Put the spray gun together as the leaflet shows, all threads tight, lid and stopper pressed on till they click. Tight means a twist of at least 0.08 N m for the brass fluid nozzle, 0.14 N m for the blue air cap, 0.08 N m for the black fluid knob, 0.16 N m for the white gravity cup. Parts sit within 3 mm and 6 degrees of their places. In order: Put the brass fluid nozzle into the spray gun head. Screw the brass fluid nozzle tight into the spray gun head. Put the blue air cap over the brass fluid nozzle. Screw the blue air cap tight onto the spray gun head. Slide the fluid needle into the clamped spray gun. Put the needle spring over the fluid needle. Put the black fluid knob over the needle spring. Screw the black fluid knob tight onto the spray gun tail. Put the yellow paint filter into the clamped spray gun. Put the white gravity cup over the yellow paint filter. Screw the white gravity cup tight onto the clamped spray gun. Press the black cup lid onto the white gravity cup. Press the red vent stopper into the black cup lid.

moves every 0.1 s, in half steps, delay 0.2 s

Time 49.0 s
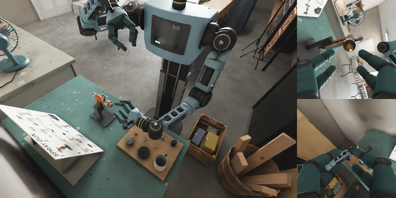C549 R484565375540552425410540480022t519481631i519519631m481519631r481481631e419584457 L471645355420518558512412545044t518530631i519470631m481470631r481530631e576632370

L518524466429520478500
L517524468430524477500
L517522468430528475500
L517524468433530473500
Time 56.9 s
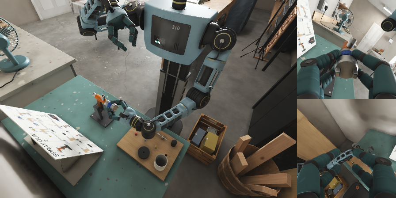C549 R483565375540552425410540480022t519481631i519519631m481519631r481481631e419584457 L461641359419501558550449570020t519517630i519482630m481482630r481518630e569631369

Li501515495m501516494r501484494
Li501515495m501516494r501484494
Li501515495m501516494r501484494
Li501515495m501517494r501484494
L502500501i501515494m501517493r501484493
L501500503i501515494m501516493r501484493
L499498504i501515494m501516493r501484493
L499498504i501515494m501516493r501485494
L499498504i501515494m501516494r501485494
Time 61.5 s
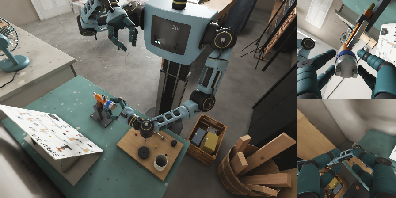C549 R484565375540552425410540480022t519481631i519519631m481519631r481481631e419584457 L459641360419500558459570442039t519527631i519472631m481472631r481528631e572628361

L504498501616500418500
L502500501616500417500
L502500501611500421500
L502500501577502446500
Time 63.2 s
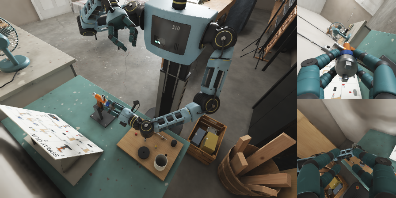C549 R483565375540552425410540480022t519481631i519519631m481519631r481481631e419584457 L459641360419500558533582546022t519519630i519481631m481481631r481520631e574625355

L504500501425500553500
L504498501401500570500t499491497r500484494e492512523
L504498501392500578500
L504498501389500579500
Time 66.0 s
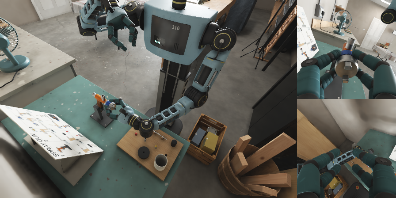C549 R483565375540552425410540480022t519481631i519519631m481519631r481481631e419584457 L459641360418500558555469578019t519518630i519482630m481482630r481518630e567631370

Lt500493498i500512496m500513496r500488496
Lt500498500i500504499m500504499r500496499
Lt500501500i500499500m500499500r500501500
Lt500503500i500497500m500497500r500503500
Lt500505500i500496500m500495500r500505500
Lt499508500i500493500m500492500r500508500
L504500501t499506501i500492500m500492500r500508500
Lm500495500r500505500
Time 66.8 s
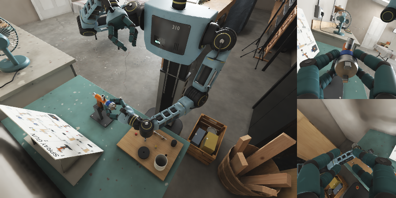C549 R484565375540552425410540480022t519481631i519519631m481519631r481481631e419584457 L459641360418500558555469578028t519522630i519478631m481478631r481522631e567631370

L504500501506500496500i500498500m500498500r500502500
L502498501538500475500t500501500
L502498501574500449500
L502498501599500430500
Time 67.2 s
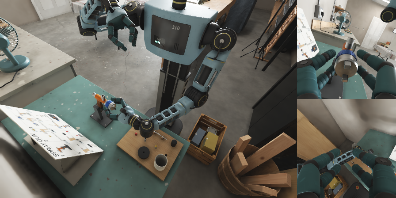C549 R484565375540552425410540480022t519481631i519519631m481519631r481481631e419584457 L459641360418500558554466577039t518527631i519472631m481472631r481528631e568631370

L504500499608500422500e503498492
L504498501611500421500
L504498501611500421500
L502498501611500421500
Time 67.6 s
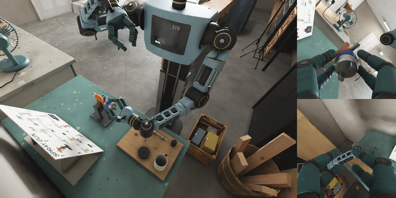C549 R484565375540552425410540480022t519481631i519519631m481519631r481481631e419584457 L459641360418500558528413540039t519528631i519472631m481472631r481528631e568631369

L503498499611500421500
L504498501611500419500
L504498501611500419500e501496490
L504498501611500421500
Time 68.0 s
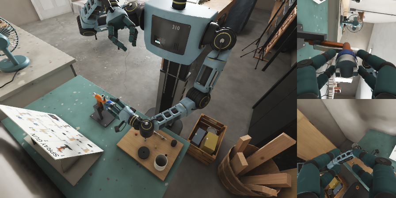C549 R484565375540552425410540480022t519481631i519519631m481519631r481481631e419584457 L459641360418500558482405475039t519528631i519472631m481472631r481528631e570630367

L502498501611500421500
L502500501611500421500
L502498501613500422500
L504500499611500421500
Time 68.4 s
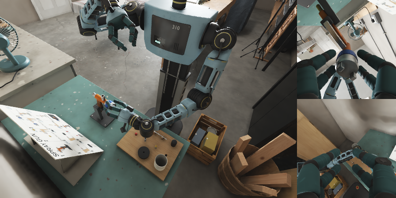C549 R484565375540552425410540480022t519481631i519519631m481519631r481481631e419584458 L459641360419501558445469423039t519528631i519472631m481472631r481528631e571629365

L504500501611502421500
L504498501611502421500e501494485
L502498501611500419500
L502498501611500419500
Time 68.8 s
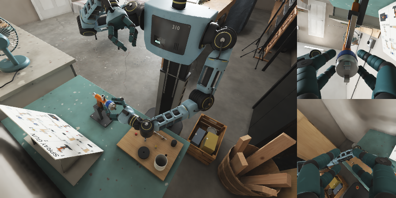C549 R484565375540552425410540480022t519481631i519519631m481519631r481481631e419584458 L459641360419500558446540426039t519528631i519472631m481472631r481528631e572628362

L502498501613500422500
L504498501613500422500
L504500501611500421500
L502498501611502421500
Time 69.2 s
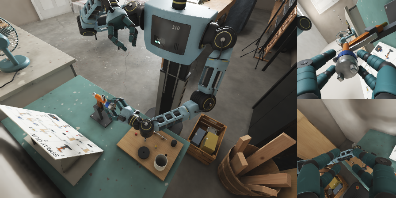C549 R484565375540552425410540480022t519481631i519519631m481519631r481481631e419584457 L459641360419500558487598482039t519528631i519472631m481472631r481528631e573627359

L502498501605500425500e501490485
L502500501575500447500
hold
hold
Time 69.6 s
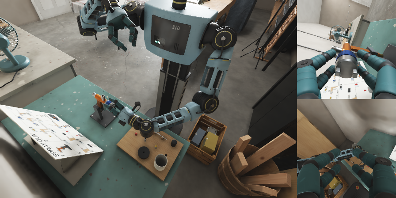C549 R484565375540552425410540480022t519481631i519519631m481519631r481481631e419584458 L459641360419500558530586542039t519528631i519472631m481472631r481528631e574625356

hold
hold
Lt500494500i500505500m500506500r500495500
Lt500488500i500511500m500512500r500489500
Li500511500r500489500
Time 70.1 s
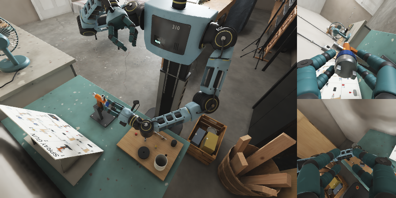C549 R484565375540552425410540480022t519481631i519519631m481519631r481481631e419584458 L459641360419500558533583546039t519528631i519472631m481472631r481528631e574625356

Li500511500m500511500r500489500
Lt500501500i500499500m500499500r500499500
Lt500495498i500507498m500508497r500494498
Lt500490496i500514494m500515494r500487495
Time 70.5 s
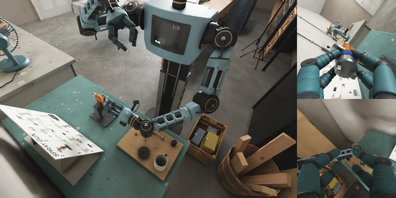C549 R484565375540552425410540480022t519481631i519519631m481519631r481481631e419584458 L459641360419500558533583546024t519519631i519480632m481479632r481519631e574625356

Lt500486494i500520491m500522491r500481492
L504498501494500504500t500488495i500519492
L504498501463500528500m500520492
L504498501427500554500t499489496
L504498501401500570500
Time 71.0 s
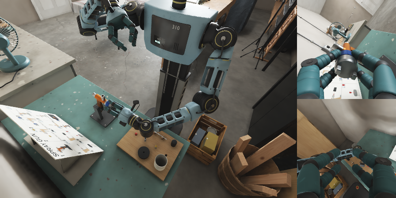C549 R483565375540552425410540480022t519481631i519519631m481519631r481481631e419584458 L459641360419500558531584544018t519516630i519482630m481481631r481518630e574625357

L504498501392500578500m500519492
L504498501389500579500
L504498501389500581500
L504498501387500580500
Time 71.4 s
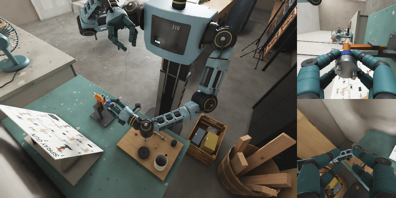C549 R483565375540552425410540480022t519481631i519519631m481519631r481481631e419584458 L459641360419500558492599489018t519516630i519482630m481481631r481518630e573627359

L504498501387500580500e491510520
L504498501387500578500
L504498501389500579500
L506498502389500579500
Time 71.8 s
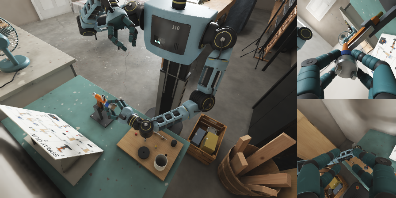C549 R483565375540552425410540480022t519481631i519519631m481519631r481481631e419584458 L459641360419500559451556433018t519516630i519482630m481482631r481518630e571628362

L504498501389500581500
L504498501389500581500
L506498502389500581500
L506498502389500581500
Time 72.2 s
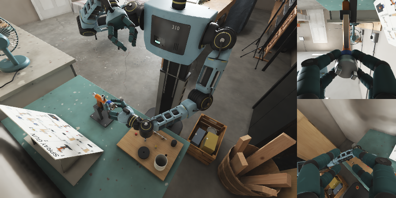C549 R483565375540552425410540480022t519481631i519519631m481519631r481481631e419584457 L459641360419500558443477421018t519517630i519482630m481482631r481518630e570629365

L506498502389500581500
L506498502389500581500e490506518
L506500502389498581500
L506500502389498581500
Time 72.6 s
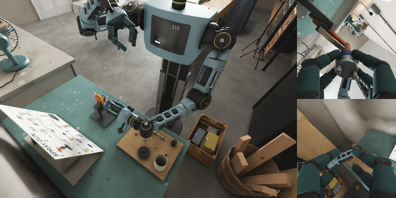C549 R483566375540552425410540480022t519481631i519519631m481519631r481481631e419584457 L459641360419500558477408469018t519517630i519482630m481482631r481518630e569630367

L504500501389500579500
L504500501389500579500
L504500501389500581500
L504500501389500581500
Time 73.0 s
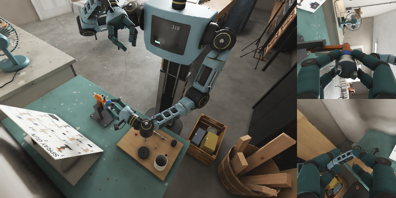C549 R483565375540552425410540480022t519481631i519519631m481519631r481481631e419584457 L459641360418500558524409534018t519517630i519482630m481482631r481518630e568631369

L504500501394500576500
L504500501425500553500
L504500501461500527500
hold
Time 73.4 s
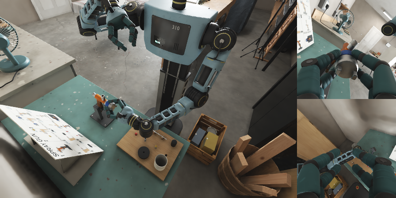C549 R483565375540552425410540480022t519481631i519519631m481519631r481481631e419584457 L459641360419500558554463576018t519517630i519482630m481482631r481518630e567631370

hold
hold
Lt500492498i500514495m500514495r500486495
Lt500497500i500505499m500505499r500495499
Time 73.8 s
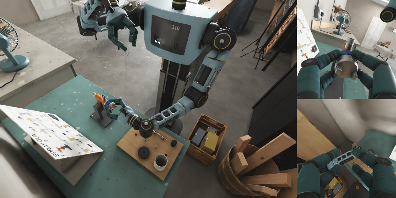C549 R484565375540552425410540480022t519481631i519519631m481519631r481481631e419584457 L459641360419500558555470577021t519518631i519481631m481480631r481519631e567631370

Lt500501500i500499500m500499500r500501500
Lt500503500i500497500m500497500r500503500
Lt500505500i500495500m500495500r500505500
Lt499509500i500492500m500492500r500509500
Lt499510500i500492500r500507500
Lt499506500i500495500m500496500
Lt500502500i500499500
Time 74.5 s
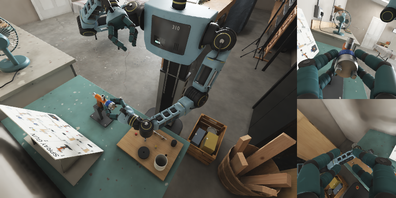C549 R483565375540552425410540480022t519481631i519519631m481519631r481481631e419584457 L459641360419500558555469577036t519526631i519474631m481474631r481526631e567631370

hold
L504498499506500496500
L504498501538500475500e497500503
L502498501574500449500
L502498501599500430500
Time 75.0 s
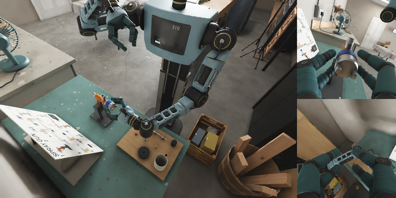C549 R484565375540552425410540480022t519481631i519519631m481519631r481481631e419584457 L459641360419500558555466577040t519528631i519472631m481472631r481528631e567631370

L502498501608500422500
L504498501609500420500
L504498501611500419500
L504498501611500419500e503496492
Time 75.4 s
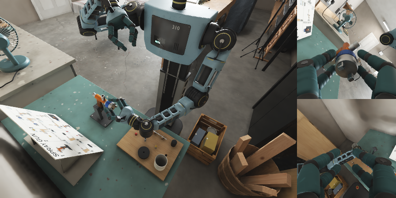C549 R483565375540552425410540480022t519481631i519519631m481519631r481481631e419584457 L459641360418500558529413540039t519528631i519473631m481472631r481528631e568631369

L502500501611500419500
L502500501611500421500
L502500501611500421500
L504498501611500421500
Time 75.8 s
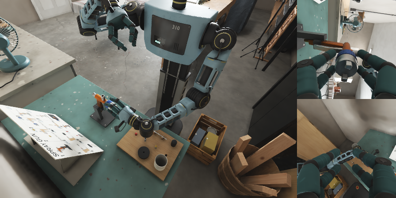C549 R484565375540552425410540480022t519481631i519519631m481519631r481481631e419584458 L459641360419501558476409467039t519528631i519473631m481472631r481528631e569630367

L504498501611500421500
L503498499611500421500e502496488
L502498501611500421500
L502498501611500419500
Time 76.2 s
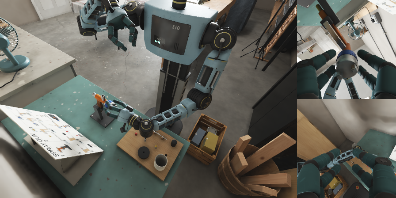C549 R484565375540552425410540480022t519481631i519519631m481519631r481481631e419584458 L459641360419500558445469423039t519528631i519473631m481472631r481528631e570629365

L504498501611500419500
L504500501613500422500
L504498501613500422500
L502500501613502422500e500492487
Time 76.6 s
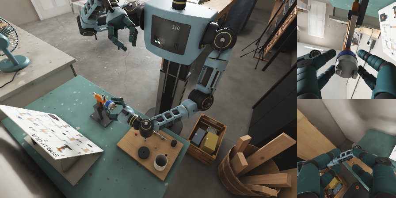C549 R484565375540552425410540480022t519481631i519519631m481519631r481481631e419584458 L459641360419501558450550429039t519528631i519473631m481472631r481528631e572628362

L502498501611502421500
L502498501611502421500
L502498501611500421500
L504500501611500421500
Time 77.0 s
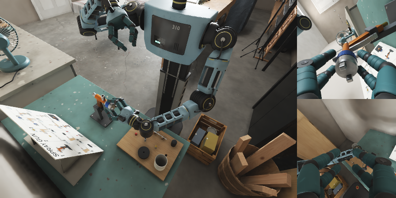C549 R484565375540552425410540480022t519481631i519519631m481519631r481481631e419584458 L459641360419500559481595474039t519528631i519473631m481472631r481528631e572627360

L504498501605500425500
L504500501575500447500
L502498501
hold
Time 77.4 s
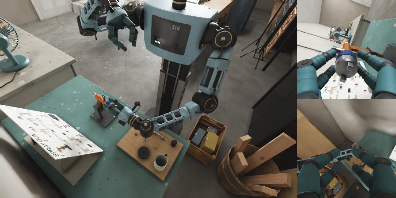C549 R484565375540552425410540480022t519481631i519519631m481519631r481481631e419584458 L459641360419500558527589538039t519528631i519473631m481472631r481528631e574625356

hold
hold
Lt500495500i500506500m500506500r500495500
Lt500489500i500512500m500512500r500489500
Lt500489500i500512500m500512500r500489500
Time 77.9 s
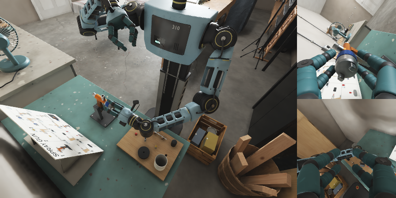C549 R484565375540552425410540480022t519481631i519519631m481519631r481481631e419584458 L459641360419500558532583546039t519528631i519473631m481472631r481528631e574625356

Lt500489500i500510500m500508500r500489500
Lt500499499i500505498m500505498r500496498
Lt500495497i500512495m500513494r500489495
Lt500491495i500519491m500520491r500482492
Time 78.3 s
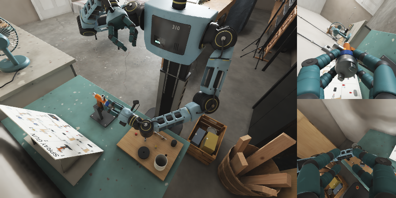C549 R484565375540552425410540480022t519481631i519519631m481519631r481481631e419584457 L459641360419500558532583546022t519519631i519481632m481480632r481520631e574625356

Li500518492
L504500501494500504500i500516493m500517493e496504507
L504500501464500526500e494506513
L504500501428500552500
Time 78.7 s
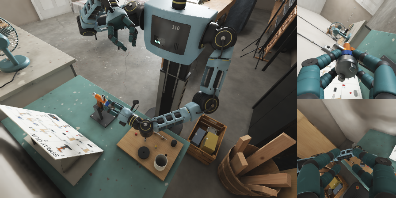C549 R483565375540552425410540480022t519481631i519519631m481519631r481481631e419584458 L459641360419500558532583545019t519518630i519483630m481482630r481519630e573625356

L504500501401500570500r500484494
L504500501390500577500
L504500499389500579500
L504500499389500581500
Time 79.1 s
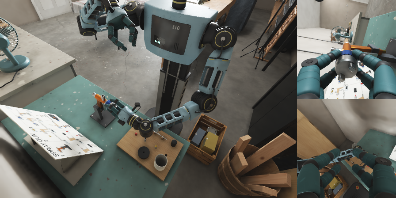C549 R483565375540552425410540480022t519481631i519519631m481519631r481481631e419584458 L459641360419500558498600497019t519518629i519482630m481482630r481519630e572626359

L504500499389500581500
L504500499387500580500
L504498499387500578500e492510518
L504498499387500578500
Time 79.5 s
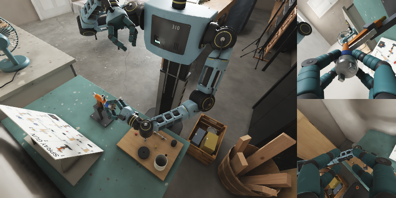C549 R483565375540552425410540480022t519481631i519519631m481519631r481481631e419584458 L459641360419500559455564438019t519518629i519483630m481482630r481519630e571628362

L504498499389500581500
L504498499389500581500
L504498499389498581500
L504498499389498581500
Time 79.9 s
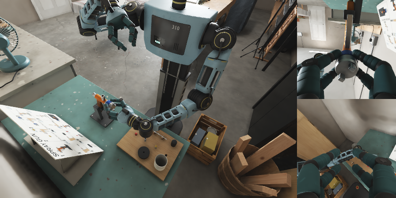C549 R483565375540552425410540480022t519481631i519519631m481519631r481481631e419584457 L459641360419501559443476421019t519518629i519483630m481482630r481519630e570629365

L504498499389500581500
L504498499389500581500
L504498499389500581500
L504498499389500581500e491504516
